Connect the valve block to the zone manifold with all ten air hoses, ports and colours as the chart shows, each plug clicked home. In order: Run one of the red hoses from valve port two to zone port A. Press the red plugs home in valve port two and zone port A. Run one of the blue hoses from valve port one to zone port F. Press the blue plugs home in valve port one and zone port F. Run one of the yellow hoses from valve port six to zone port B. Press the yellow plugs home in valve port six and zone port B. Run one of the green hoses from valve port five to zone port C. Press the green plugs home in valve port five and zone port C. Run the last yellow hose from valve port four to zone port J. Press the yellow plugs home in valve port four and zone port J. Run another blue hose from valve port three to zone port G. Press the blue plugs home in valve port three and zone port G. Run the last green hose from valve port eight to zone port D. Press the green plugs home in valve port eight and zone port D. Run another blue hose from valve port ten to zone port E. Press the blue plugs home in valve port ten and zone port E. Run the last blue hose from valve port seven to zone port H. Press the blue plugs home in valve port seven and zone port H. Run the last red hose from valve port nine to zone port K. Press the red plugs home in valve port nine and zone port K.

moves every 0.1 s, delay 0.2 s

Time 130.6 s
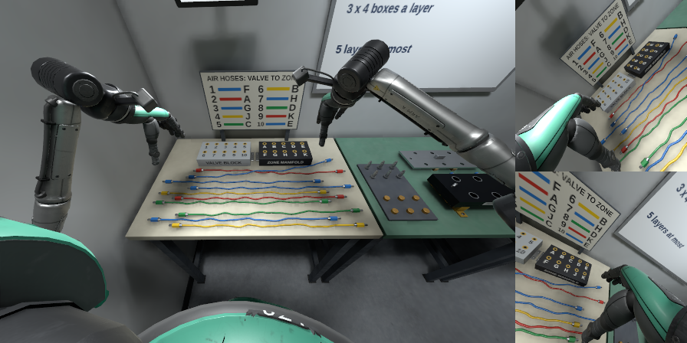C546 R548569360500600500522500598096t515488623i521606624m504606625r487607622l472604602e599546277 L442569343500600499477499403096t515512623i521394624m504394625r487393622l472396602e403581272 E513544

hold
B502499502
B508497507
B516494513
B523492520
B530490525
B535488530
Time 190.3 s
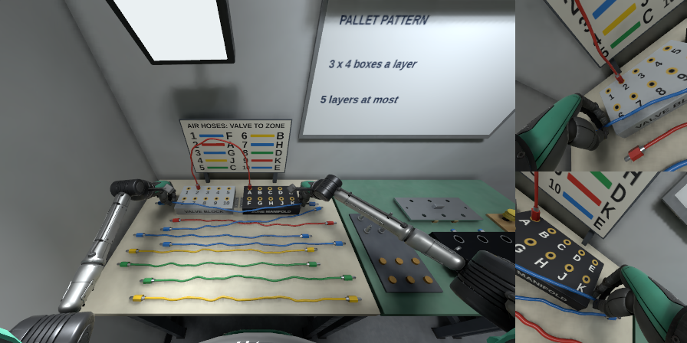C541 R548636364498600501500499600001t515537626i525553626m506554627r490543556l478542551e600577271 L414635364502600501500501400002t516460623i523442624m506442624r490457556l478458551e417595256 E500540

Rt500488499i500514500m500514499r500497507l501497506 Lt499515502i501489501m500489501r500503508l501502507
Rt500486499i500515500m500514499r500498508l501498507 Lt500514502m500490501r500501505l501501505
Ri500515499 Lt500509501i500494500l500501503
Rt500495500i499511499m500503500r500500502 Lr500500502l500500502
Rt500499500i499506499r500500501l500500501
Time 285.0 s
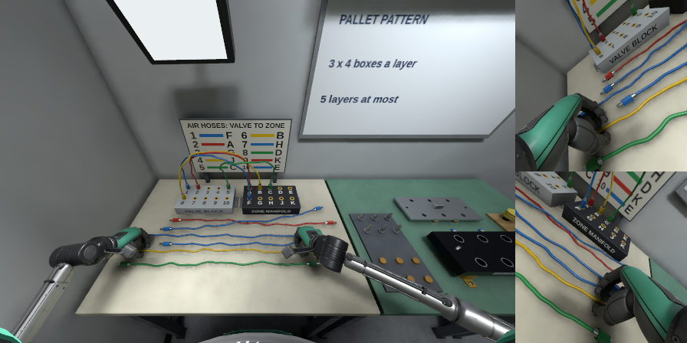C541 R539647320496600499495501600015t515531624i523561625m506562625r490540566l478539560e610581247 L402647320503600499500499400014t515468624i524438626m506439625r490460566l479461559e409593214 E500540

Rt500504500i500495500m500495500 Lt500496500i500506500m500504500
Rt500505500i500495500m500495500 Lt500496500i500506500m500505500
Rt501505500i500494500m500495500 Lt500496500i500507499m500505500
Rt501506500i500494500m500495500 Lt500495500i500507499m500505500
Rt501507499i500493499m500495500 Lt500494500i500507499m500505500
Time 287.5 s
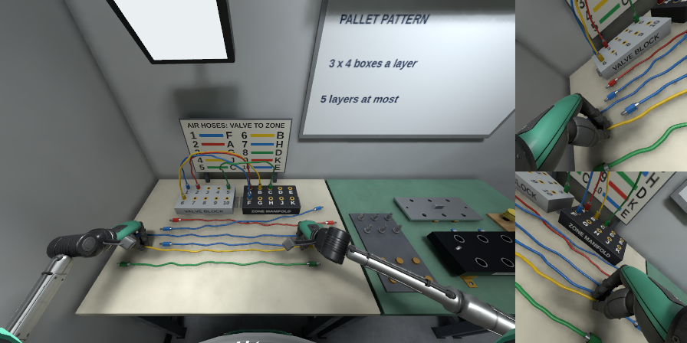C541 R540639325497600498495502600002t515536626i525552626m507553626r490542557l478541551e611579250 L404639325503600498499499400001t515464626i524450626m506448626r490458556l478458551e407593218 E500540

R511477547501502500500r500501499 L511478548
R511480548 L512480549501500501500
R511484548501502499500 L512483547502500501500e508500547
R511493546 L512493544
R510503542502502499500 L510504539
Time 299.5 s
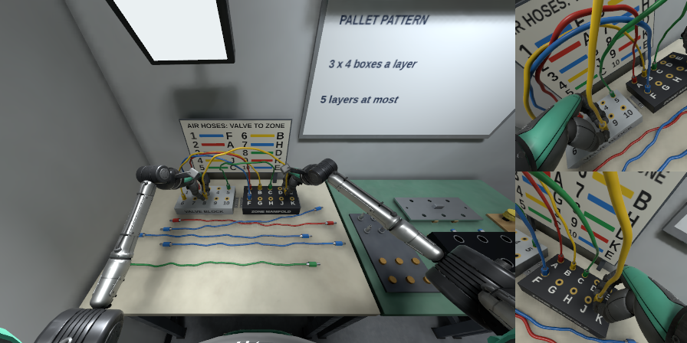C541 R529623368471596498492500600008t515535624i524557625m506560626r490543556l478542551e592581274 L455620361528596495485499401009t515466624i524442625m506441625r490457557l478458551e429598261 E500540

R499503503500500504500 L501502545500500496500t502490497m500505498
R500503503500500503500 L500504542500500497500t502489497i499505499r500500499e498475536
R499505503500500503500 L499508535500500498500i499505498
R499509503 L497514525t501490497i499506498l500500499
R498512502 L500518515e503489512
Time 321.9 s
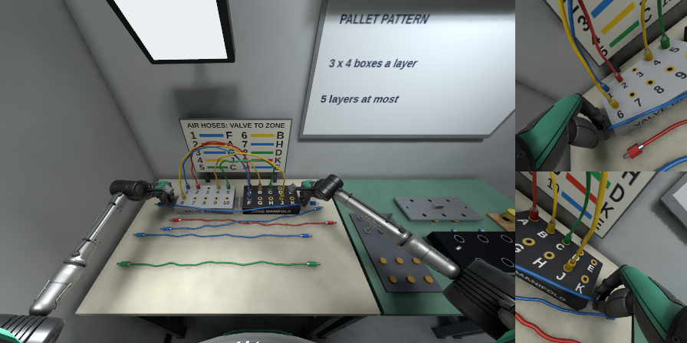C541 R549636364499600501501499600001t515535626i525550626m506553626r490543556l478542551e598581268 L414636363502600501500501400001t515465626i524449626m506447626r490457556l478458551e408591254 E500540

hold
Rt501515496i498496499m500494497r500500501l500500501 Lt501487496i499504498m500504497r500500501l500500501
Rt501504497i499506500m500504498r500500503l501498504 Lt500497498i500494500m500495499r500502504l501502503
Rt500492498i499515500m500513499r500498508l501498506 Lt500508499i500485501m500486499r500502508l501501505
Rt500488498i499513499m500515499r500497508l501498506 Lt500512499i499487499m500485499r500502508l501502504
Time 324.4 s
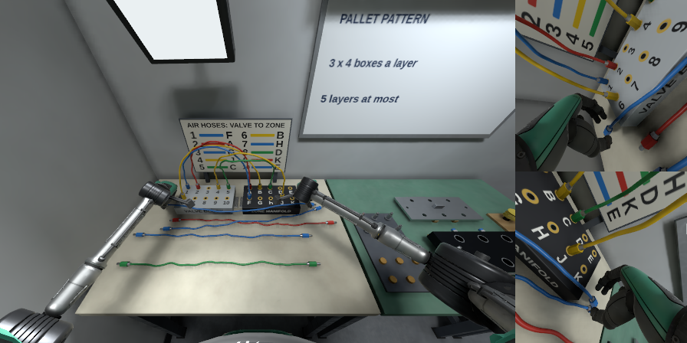C541 R554636365549587503496499600031t515524624i524570626m506570625r490540566l479539560e589581276 L410635363448585505495503400030t515476624i524431625m506431625r490460566l479461560e410592255 E500540

R503503500500499485500 L498503501501501516500
R502503500500499488500 L499502500501501512500
R501501500500499493500 L499501500501500507500
R500500500 L499500500500500503500
L500500500500500501500
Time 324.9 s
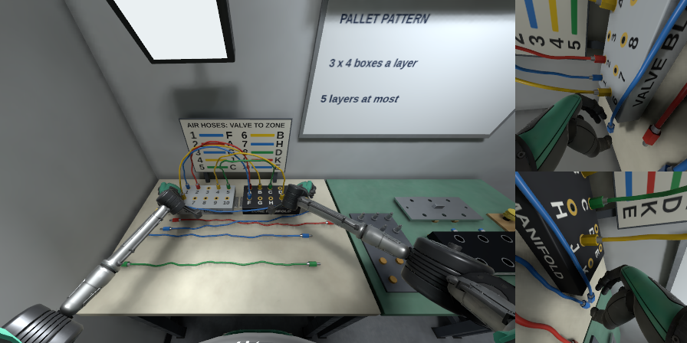C541 R556637365567574504494500600031t515524624i524570626m506570625r490540566l479539560e584581279 L408636364429570508493504400030t515476624i524431625m506431625r490460566l479461560e413593255 E500540

hold
hold
R500502500500499499500 L500502500500501501500
R500507501501499498500 L500506500501501504500
R500510502501498498500 L500510500503502505500
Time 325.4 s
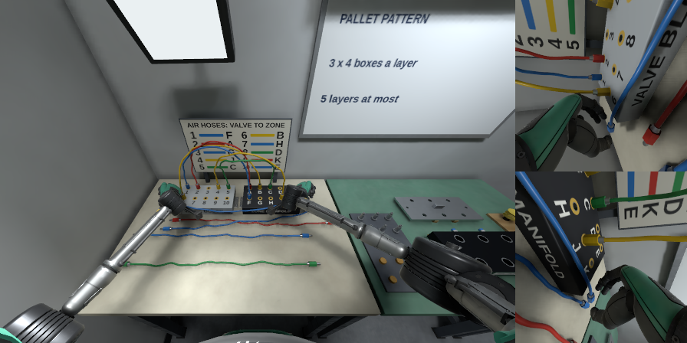C541 R556637365568573504493500600031t515524624i524570626m506570625r490540566l479539560e584581279 L408636364429569508493504400030t515476624i524431625m506431625r490460566l479461560e413593256 E500540

R500511502500497498500 L500510501503502505500
R500508501500498498500 L500507501502502504500
hold
L501502500
hold
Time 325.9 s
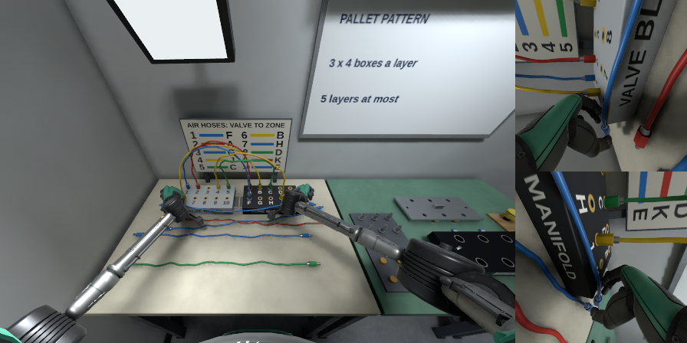C541 R556641366570571507491500600031t515524624i524570626m506570625r490540566l479539560e582582279 L408640364424564513489507401030t515476624i524431625m506431625r490460566l479461560e414594255 E500540

Rt500501500i500499500
Rt500506500i500494500m500495500 Lt500495500i500504500m500504500
hold
Ri500494500m500495500 Lt500495500i500504500m500504500
Rt500504500i500494500m500495500 Lt500496500i500504500m500504500
Rt500504500i500494500m500495500 Lt500496500i500504500m500504500
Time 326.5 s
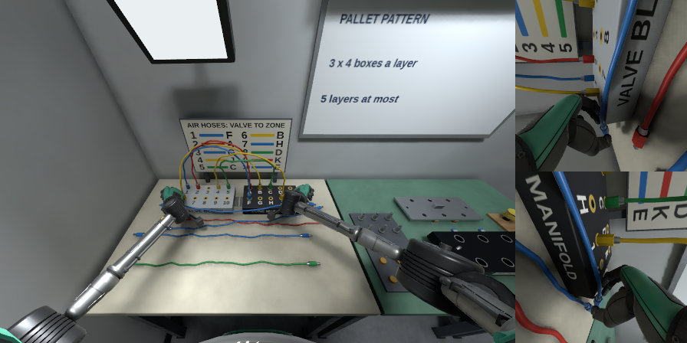C541 R556641366570571507491500600021t515529624i524565626m506565625r490540566l479539560e582582279 L408640364424564513489507401022t515472624i523435625m506434625r490460566l479461560e414594255 E500540

Ri500494500m500495500 Lt500496500i500504500m500504500
Rt500504500i500494500m500495500 Lt500496500i500504500m500504500
Rt500499500i500494500m500495500 Lt500496500i500504500m500504500
Ri499499499m500497500 Lt499500500i500505500m500504500
Rt501506499i499497499m500499499r500500499 Lt500499500i500501500m500501500
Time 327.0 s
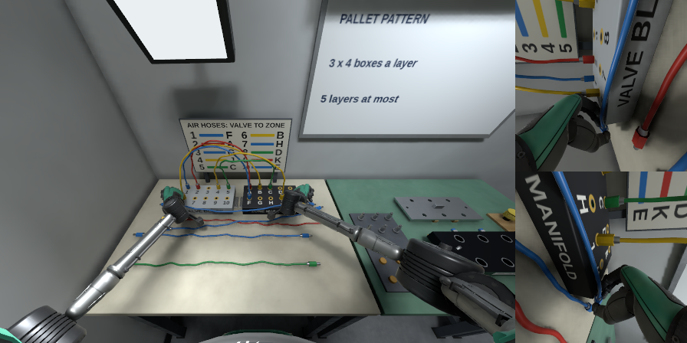C541 R556641366570571507491500600011t515532625i524557626m506559626r490540566l479539560e582582279 L408640364424564513489507401012t515467625i524440625m506440625r490460566l479461560e414594255 E500540

Rt501512497i499497498m500498498r500500497l500501498 Lt500494498i500502499m500501499l500500499
Rt501514496i499495498m500497498l501500497 Lt501488497i499502499m500502499r500500497l500500498
Ri499494498r500500497l501501497 Lt501487496i499504498m500504498l501500497
Ri498493498m499494498r500500497l501501497 Lt501489497i499505498r500500497
Rr500500497 Li499507498m500506498r500500497l501499497
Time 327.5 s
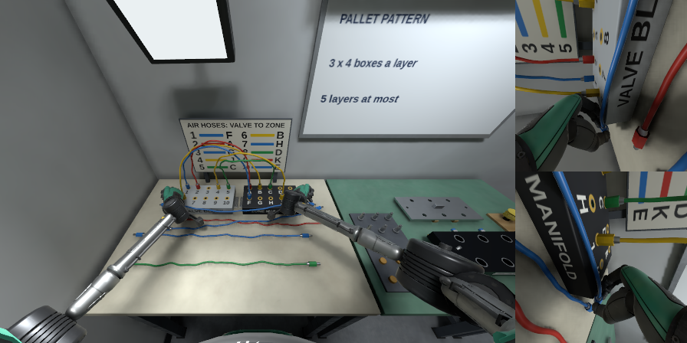C541 R556641366570571507491500600009t515534624i524557626m507558625r490540564l479539557e582582279 L408640364424564513489507401009t515465624i524441626m506441625r490460564l479461558e414594255 E500540

Rr500500497l500500498 Lr500500497
Rr500500497l500500498 Ll500500498
Lr500499497l500500498
Rr500501497l500501498
R500497500500500502500 L500496500500500499500t502489497r500499497l500499498
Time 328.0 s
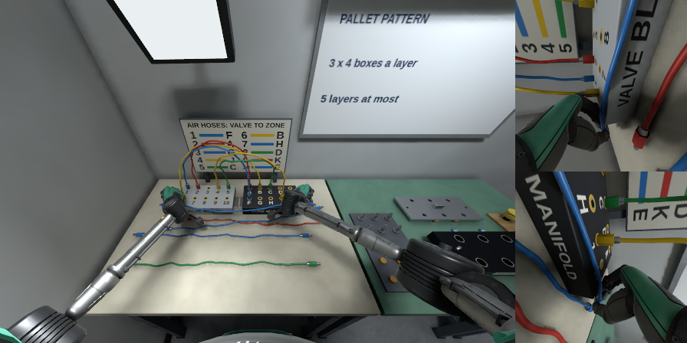C541 R556641366570571507491500600008t515534624i524556626m506558625r491540559l479540553e582582279 L408640364424564513489507401008t515465624i524441626m507441625r490460559l479460554e414594255 E500540

R499492499500500504500 L501492499499500496500
R498484498499500508500t500511497r499501499l500501499e513493499 L502484497498500492500t502491497i499505498m499504498r500499498l500499498
R496477496499500512500 L504476496498500487500t501493498m499503498l500499499
R492473494499500515500 L506472495498500484500t501492497r500498499
R488474492498500517500r500501499l500500499 L510474493497500482500t501491497i499506498
R482477492498501517500 L513478492497500482500t501489497m500504499
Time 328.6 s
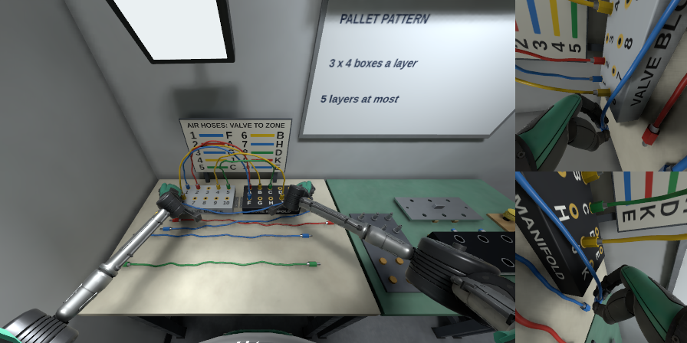C541 R554634365560580506490499600008t515534624i524555626m506558625r490542557l478542552e589580277 L409633363434574512490507401009t516465624i524441625m506442625r490459557l478459551e410592253 E500540

R477481491498501517500 L516482493497500481500
R473485490498500517500 L518485492497500481500
R473485489498500517500 L519485492497500482500i498507498m500505498
R473485489498500517500 L519486491497500482500t501493498i499505498m500503498
R473486489498500518500e502502497 L518487492498500481500t501492497i499506498m500504498
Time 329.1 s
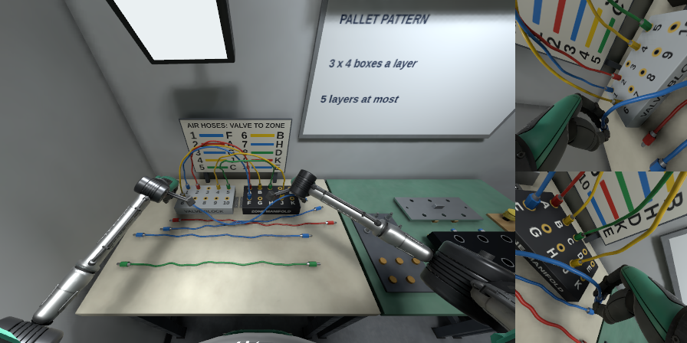C541 R542625360533594503491500600008t515534624i524555626m505558625r490542556l478542551e591580275 L418624359462592507491504400008t516465624i524441625m506441625r490458556l478459551e408592251 E500540

R472488492499500518500e500502497 L519488493498501481500t501493498m500503499
R471491495499501517500 L520491496497501481500t501492498i499505499m500503499
R470497498498501517500 L521495500497500482500
R469503502498500518500 L522499503497500482500
R468506505498500518500 L523501505497500481500
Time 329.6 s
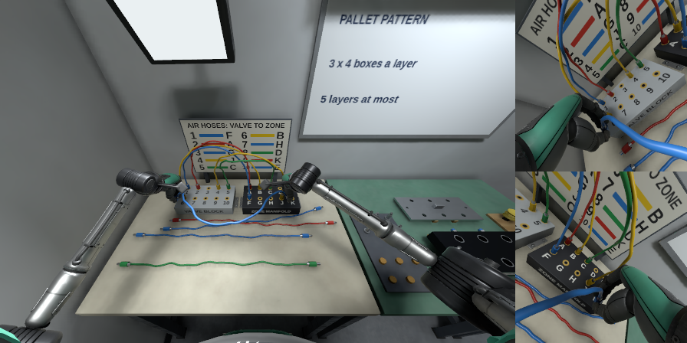C541 R526619356503600501492499600008t514534624i524555626m505558626r490542556l478542551e590583274 L430619356494600503491503400009t516466624i524442626m506441625r490458556l478459551e410593251 E500540

R467507506499500517500 L523501506497500481500
R470506507499500516500 L521502510498500483500
R475505509499500514500 L517502515498500485500
R483505511499500511500 L512502524499500488500
R491504514500500507500 L507502533499500492500
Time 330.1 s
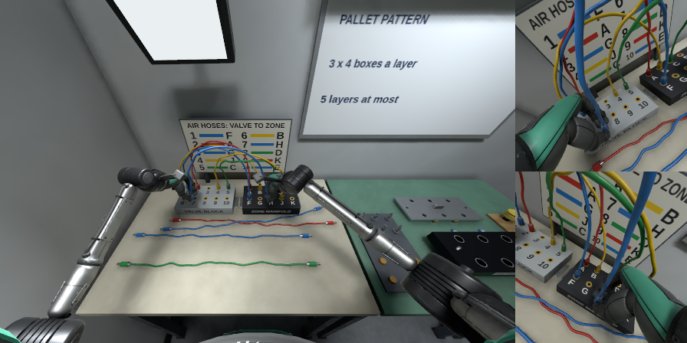C541 R509622358473596497491500600008t514534624i524555626m506558626r490542556l478542551e582587274 L442619359526597498492501400009t516465625i524441626m506441625r490458556l478459551e416595256 E500540

R497502517500500505500 L503502540500500495500
R499502519500500504500 L500502543500500497500t500490497m500504498
R500503517 L499505540500500498500t500488497i499506498m500505498
R500505514500501502500 L499508534500500499500t501488496
R500508510 L500513524500499499500
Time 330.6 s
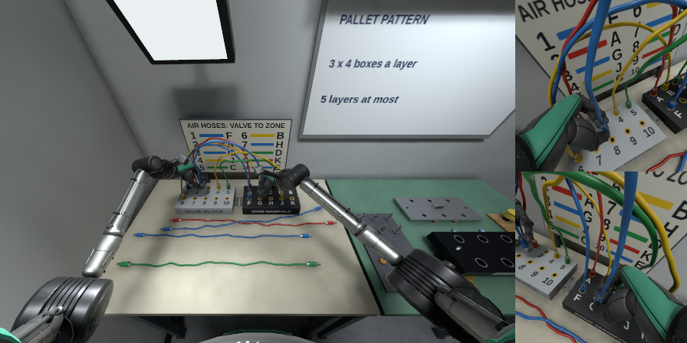C541 R505623366462593496491500600008t514534624i524555626m506558626r490542556l478542551e577586277 L446620377537593496491499400009t515465624i524441626m506441625r490458556l478459551e422587274 E500540

R499511507 L501518514t501488496i498507498m499506498
R499511504 L501519507t501490497i498506498m499505498
R499508503 L500516503t501489497m499506498
R499505502t500510497i499495498m500494497r500501500 L499511500500500500500i499507498l500500499
hold
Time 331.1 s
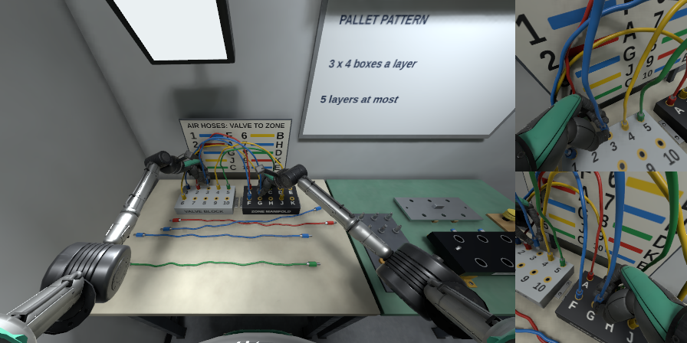C541 R504628371461592496492501600008t514534624i524555626m506558626r490542556l478542551e574586279 L446627388538592497491500400008t515465624i524441626m506441626r490457557l478459551e426583281 E500540

Lt501488496
L500505498
hold
hold
R500500500 L499504498
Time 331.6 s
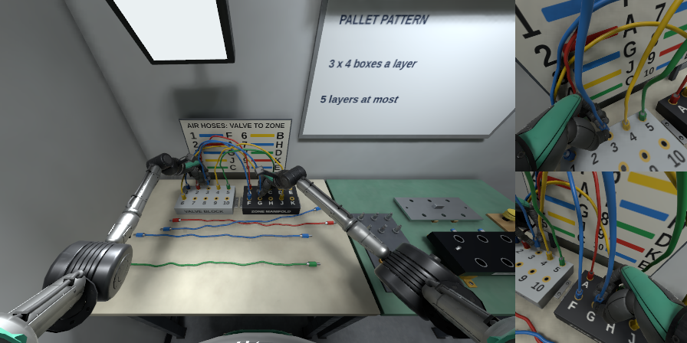C541 R504629371461592497492500600008t514534624i524555625m506558625r490543556l478542551e574586279 L446628388538592497491501400007t515464624i524442626m506441626r490457557l478459551e427583281 E500540

hold
R499501500500500499500 L500504496499500501500
R499502501500500498500 L502504493500500505500
R498503502500500497500 L503504492500500506500
R499503501 L502506493500500504500
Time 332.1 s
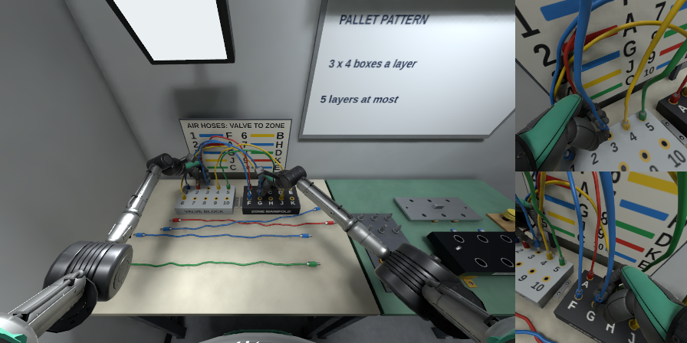C541 R504630371462592497492500600008t514534624i524555625m506558625r490543556l478542551e574586279 L446628387536593497491501400007t515464624i524442626m506441626r490457557l478459551e426584280 E500540

R499503500 L501507496500500502500
R500504500 L500509497
R500504500 L500509497
R500504500 L499509497
R500503500 L499509497
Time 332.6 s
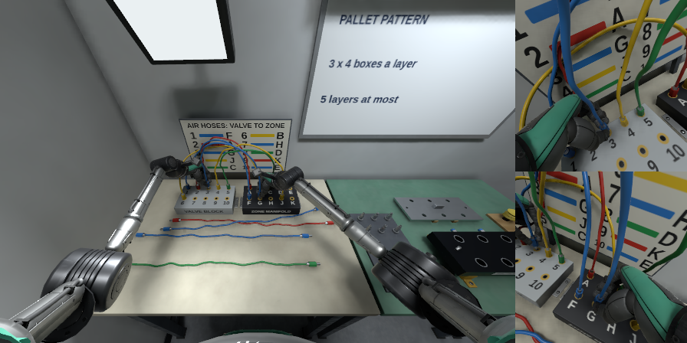C541 R504632371464593497492501600008t514534624i524555625m506558625r490543556l478542551e573586279 L447630386530595499491502400007t515464624i524442626m506441626r490457557l478459551e426585278 E500540

R500504500 L499509497
hold
hold
hold
R500504501499500500500t500515495i499494498m500493496 L500509496499499500500t501485495i498508497m500508496
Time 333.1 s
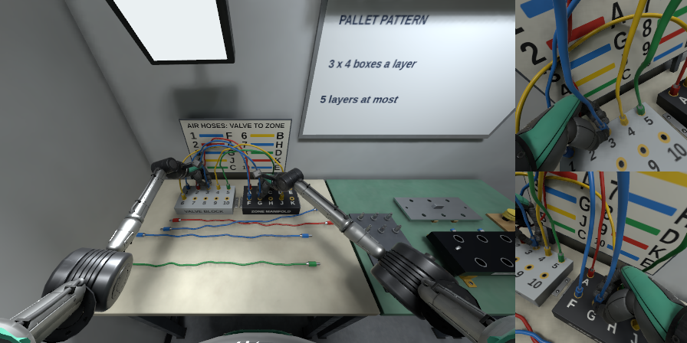C541 R504633372464593497492500600008t514534624i524555625m506557625r490543556l478542551e572586279 L447631386530595500490503400006t515463624i524442626m506441626r490457557l478459551e427585279 E500540

R500505501498500500500i499493498m500492496 L500510496500499500500m500509496
R500506500t500516495 L500512496t502484495
R500507500 L499514496i498508497
R500508501 L499516496
R499508501 L500516496
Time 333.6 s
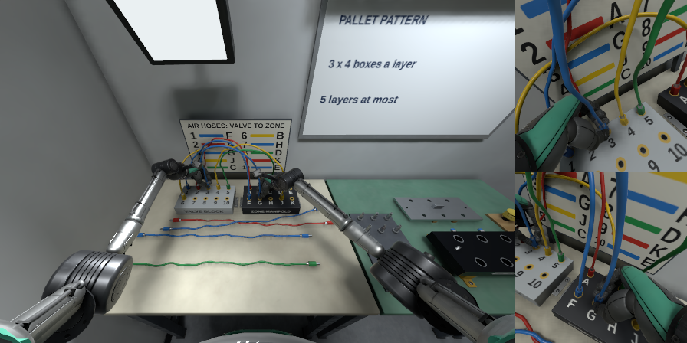C540 R504633372464593496492502600006t515534624i524554626m506557625r490543556l478542551e572586280 L447632387530596502491505401006t515463624i524442626m506441626r490457557l478459551e427586278 E500540

L500514496
hold
hold
R499501502 L499501502500500500500
hold
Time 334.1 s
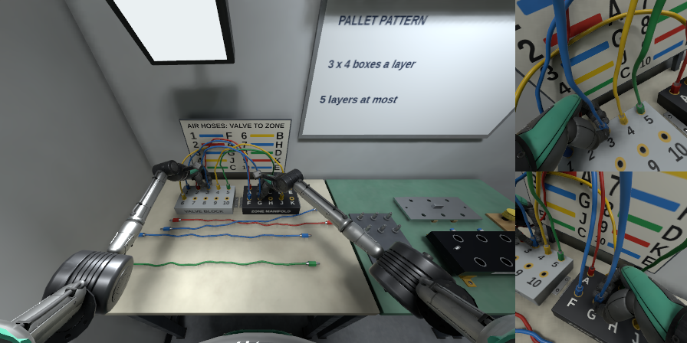C540 R504634372463593496492501600006t515535624i524554626m506557625r490543556l478542551e571586280 L447632387529596502491505401006t516463624i524442626m506441626r490457557l478459551e427586278 E500540

R499501502500500500500
hold
hold
R500500501 L500500501500500500500
hold
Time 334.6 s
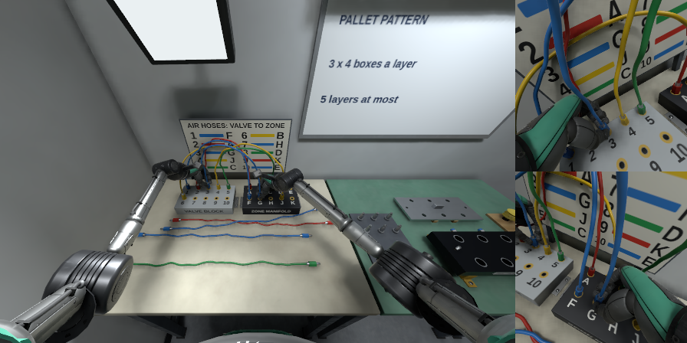C541 R504634372464593495492502600007t515534624i524554626m506557625r490543556l478542551e572586280 L447632387529596502491505401006t516463624i524442626m506442626r490457556l478459550e427586278 E500540

hold
hold
L500500500500500500500
hold
hold
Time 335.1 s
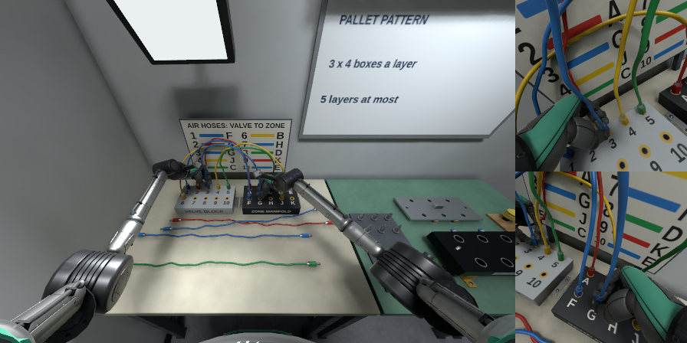C541 R504634372464593495492502600007t514534624i524554626m506557625r490543556l478542551e572586279 L447632387528596502490505401006t516463624i524442626m506442626r490457556l478459550e427586278 E500540

R500500500
Rt500513496m500494498 Li498509497r500500499
Rt500505499i499498499m500497499 Lt501488496i498506498m500505497r500500501l501500501
Rt500499500i500501500m500500499 Lt500499498i499498499m500498498r500503503l501501503
Rt500499500i500501500m500501500 Lt499508500i499492500m501492500r500503507l500501505
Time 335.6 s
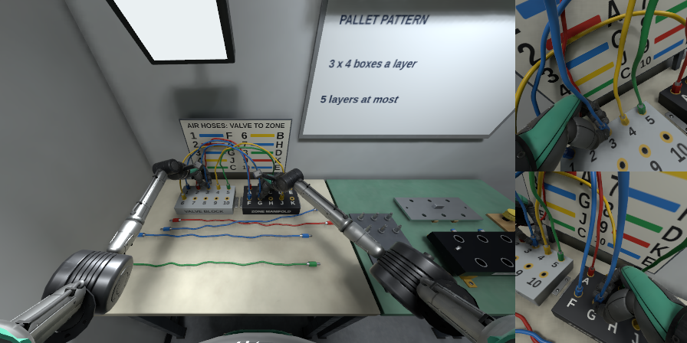C541 R504634372464593495492502600007t514534624i524555626m506558625r490543556l478542551e572586279 L447632387527596502490505401006t516463624i524442626m506442626r490457556l478459551e427586278 E500540

Rt500498500i500502500m500502500 Lt499510500i500491500m501491500r500502506l501502507
Rt500498500i500502500m500502500 Lt499510501i500492500m501492501r500500506
Rt500496500i500505500m500505500 L500502500t500505500i500497500m500497500r500500504l501501504
Ri500508500r500500503l500499501 Lt500501500r500500505l500500502
Rt501499500i499506500r500499504l501498505 Li500501500m500501500r500500506
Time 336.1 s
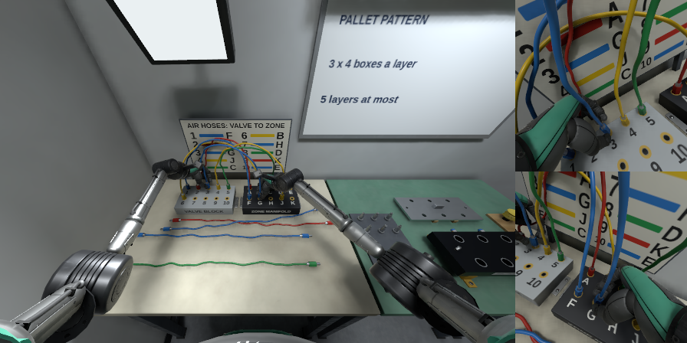C541 R504634372464593496492502600014t514530624i525558626m506561625r490543556l478542551e572586279 L447631387528596502490505401027t515474624i524432625m507432625r490460563l479461558e427586278 E500540

Rr500496505 Lr499499505
Rr500498506l501498504 Lr499499504
Rt500501500r500500504l500499505
Rr500501503
R500500501500500497500r500500502 L500506499498500500500r500499501
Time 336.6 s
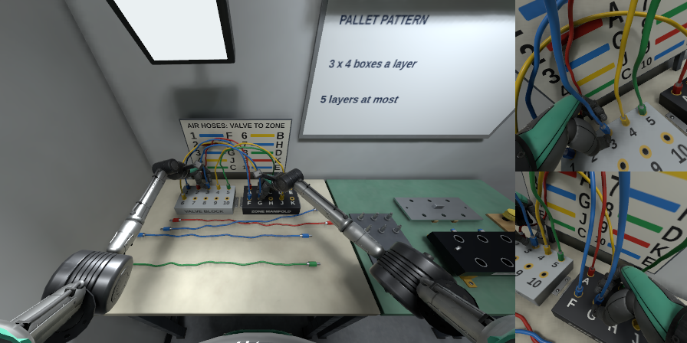C541 R504634372464593496492502600020t515529624i524564626m506564625r490541563l479539557e572586279 L447631387528596503491505401025t515473624i524433625m507433625r490460568l479461559e427586278 E500540

R500499500500499494500 L500509497496500501500
R499496500501499492500m501500500r500499501 L501505498496500502500r500499500
R499492501501500491500 L500499501496500504500
R499490501501500491500r500500501 L500496503497500505500
R500490500501500492500 L500494503497500504500r500499500
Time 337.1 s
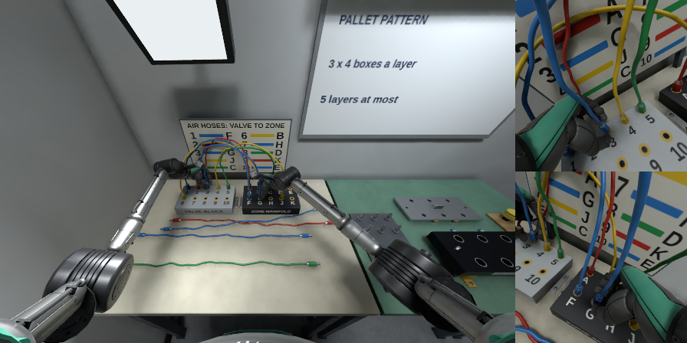C541 R504632372473596496492501600019t515530624i524564626m506564625r490540565l478539559e571585281 L446632387524597499491501400025t515473624i524433625m507433625r490459567l479461559e427585279 E500540

R500494500501500494500 L500495502498500503500r500500499
L500497501r500500499
L500499500500500500500
L500499500
hold
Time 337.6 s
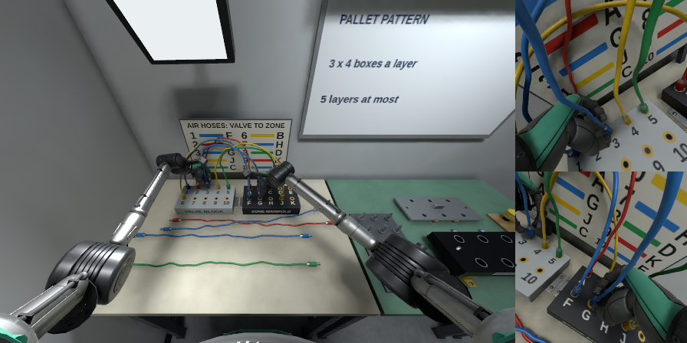C541 R505630372482598498492501600019t515530624i524564626m507564625r490540566l478539559e570584282 L446630387519598496491498400025t515473624i524433625m507433625r490459567l479461559e428583281 E500540

hold
L500498500
L500497499r500501499
hold
hold
hold
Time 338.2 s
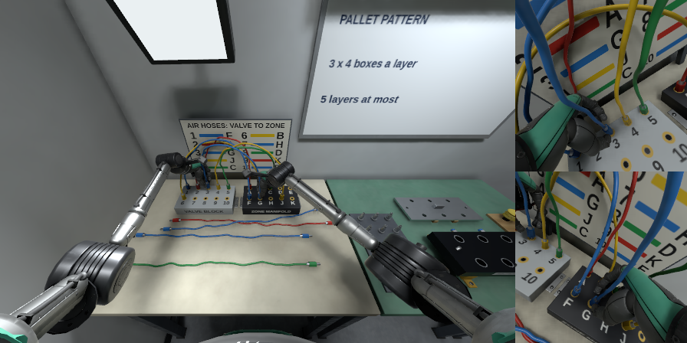C541 R505630372482598498492501600019t515530624i524564626m507564625r490540566l478539559e570584282 L446629387520598497491498400025t515473624i524433625m507433625r490460566l479461559e427584281 E500540

hold
Rt500505500i500494500m500496500 Lt500496500i500505500m500505500r500499500
Rm500495500 Lt500495500
Rt500505500i500493499 Li500506500m500506500
Rt500501500i500493499m500495500 Lt500496500i500506500m500506500
Rt500499500i500494500m500495500 Lt500496500i500506500m500506500
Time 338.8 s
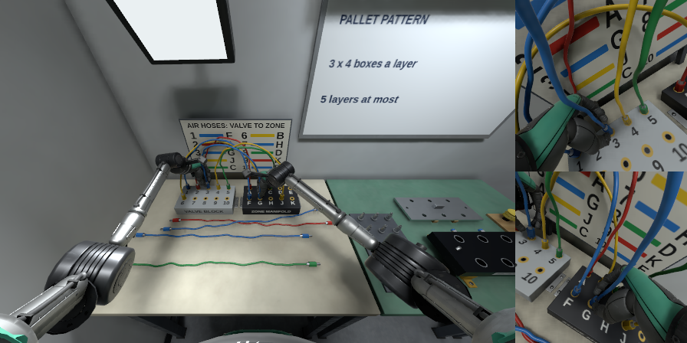C541 R505630372482598498492501600010t515534625i524558626m507560625r490540566l478539559e570584282 L446629387520598496491498400016t515469624i524438626m507438626r490460566l479461559e427584281 E500540

Ri499500500m500495500 Lt500496500i500506500m500506500
Ri500502500m500495500 Lt500496500i500506500m500506500
Rt500505499i500497499m499499499 Lt500495500i500506500m500506500
Rt501510498i499493499m499497498r500500498l501501499 Lt500500499i500507499m500501499
R500500500t501511497r500500497l501500497 Lt500500499i499507498
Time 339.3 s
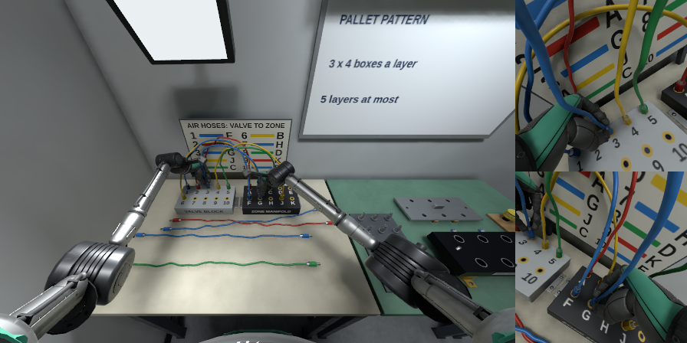C541 R505630372482598498492501600008t515532625i524556626m507555626r490540566l478539559e570584282 L446629387520598497491498400005t515466625i524446626m507445626r490460566l479461559e427584281 E500540

Lt501491498i498505498m499506498
Rm500497499r500500497l500500497 Lt501485496i498506497m499508497r500500497l500500497
Ri499494498r500500497 Li498505498l501500497
Rl500501498 Lt502484495i498507497m500508496r500500497
Rr499501498 Lr500500497l501499498
